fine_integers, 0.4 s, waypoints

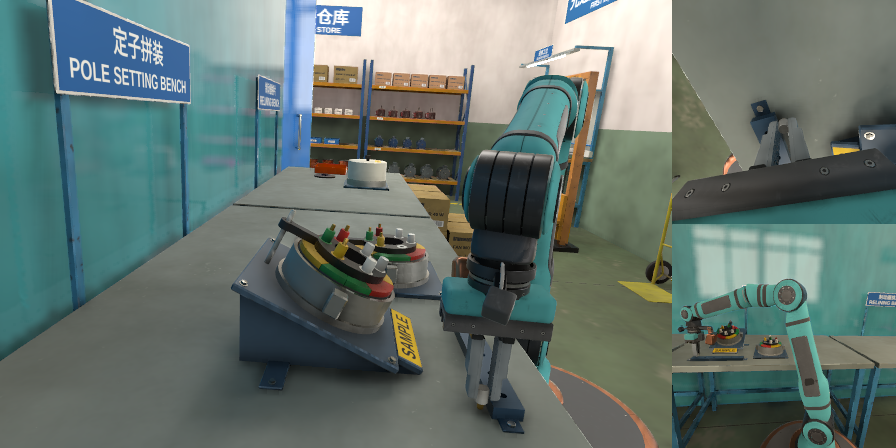R 135 703 31, 0 0 -100, 97 26 0, 13. Base. Camera 139 1194 321, 35 -91 -23, -93 -37 6
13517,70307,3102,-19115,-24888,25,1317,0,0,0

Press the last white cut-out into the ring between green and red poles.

16194,65184,7634,-19117,-24893,-2,5,13,-1,0
